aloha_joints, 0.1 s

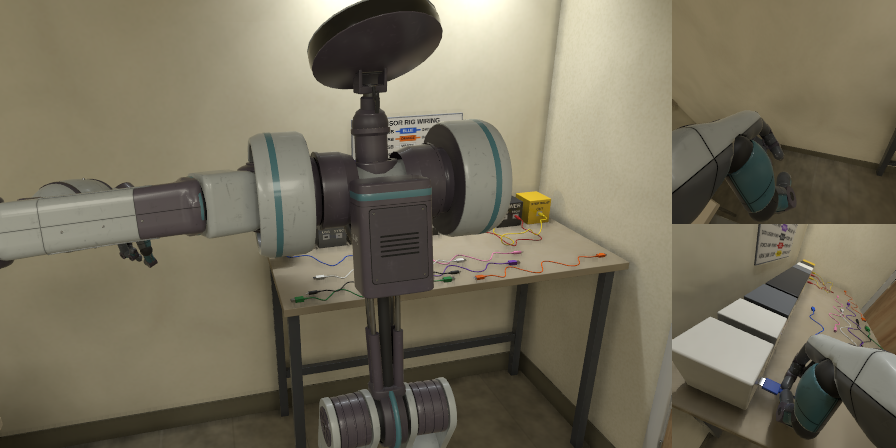R joints 79 -7 -81 41 40 -100 143, 835 81 40, 19 9 -98, -2 -100 -9, 0, tips 24 47 134, 27 66 136, 9 56 80. L joints 90 109 -95 136 46 -55 87, 430 516 217, 16 -20 -97, -78 -63 0, 11, tips 24 -36 134, 26 -81 135, 8 -54 93. Torso joints 556. Base. Camera -953 298 817, 91 -21 -36, -23 -97 -2
[1.568, 1.899, -1.659, 2.381, 0.798, -0.959, 1.527, 0.09, 0.024, -0.036, 0.134, 0.026, -0.081, 0.135, 0.008, -0.054, 0.093, 1.372, -0.114, -1.413, 0.721, 0.690, -1.740, 2.492, 0.00, 0.024, 0.047, 0.134, 0.027, 0.066, 0.136, 0.009, 0.056, 0.080, 0.556, 0.000, 0.000, 0.000]

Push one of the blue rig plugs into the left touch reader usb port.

[1.568, 1.898, -1.659, 2.381, 0.798, -0.959, 1.527, 0.09, 0.024, -0.035, 0.134, 0.026, -0.081, 0.135, 0.008, -0.054, 0.093, 1.374, -0.119, -1.412, 0.705, 0.688, -1.732, 2.485, 0.00, 0.024, 0.052, 0.132, 0.028, 0.062, 0.134, 0.009, 0.056, 0.080, 0.556, 0.000, 0.000, 0.000]
